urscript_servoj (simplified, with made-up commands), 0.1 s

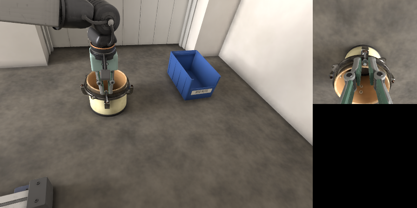R joints -21 75 247 247 0 -75 -66, 908 337 157, 0 0 -100, -100 5 0, 13. Torso joints 142. Base. Camera 859 -141 555, 32 65 -69, 94 -32 13
servoj([-0.3741, 1.3085, 0.247, 0.247, 0.0024, -1.3046, -1.1470])
rq_move(221)
set_torso([0.142])
set_base([0.000, 0.000, 0.0000])

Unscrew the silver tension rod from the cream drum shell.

servoj([-0.3754, 1.3080, 0.247, 0.247, -0.0006, -1.3035, -0.4901])
